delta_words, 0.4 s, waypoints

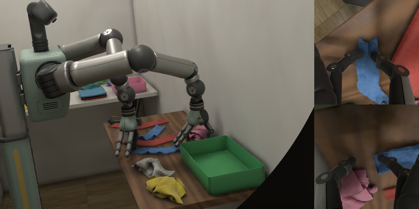R 115 663 1692, -1 100 0, -99 -1 -16, 43, tips 0 -31 145, 23 101 131, 0 30 146, -23 100 131. L -167 665 1699, 0 100 0, 38 0 92, 14, tips 0 17 145, 23 -98 133, 0 -15 146, -23 -98 133. Base. Camera 686, -3 27 96, 100 9 0

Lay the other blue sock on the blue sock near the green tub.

R up 13 tipaway 0 open 1t500500500i500502498m500500500r500503497 L up 9 open 2t500502500i500497497m500498500r500497497 B500500500
